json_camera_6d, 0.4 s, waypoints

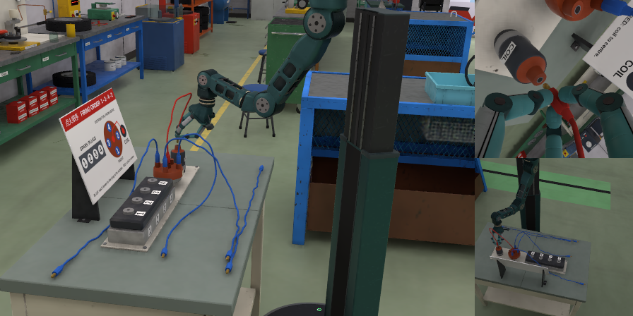R -217 -88 2148, -70 68 23, -72 -65 -25, 11, tips 0 -10 149, 13 8 151, -14 8 151. Base. Camera 1659, 3 -94 -34
{"arm": {"position": [-0.217, -0.088, 2.148], "rotation": [0.020, 0.344, -0.939, -0.716, -0.650, -0.254], "gripper": 0.011, "thumb": [0.000, -0.010, 0.149], "index": [0.013, 0.008, 0.151], "middle": [-0.014, 0.008, 0.151]}, "base": [0.000, 0.000, 0.000]}

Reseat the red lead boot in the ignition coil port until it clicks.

{"arm": {"position": [-0.220, -0.082, 2.151], "rotation": [0.100, 0.347, -0.933, -0.756, -0.583, -0.298], "gripper": 0.000, "thumb": [0.000, -0.005, 0.147], "index": [-0.007, 0.001, 0.139], "middle": [0.008, 0.001, 0.138]}, "base": [0.000, 0.000, 0.000]}
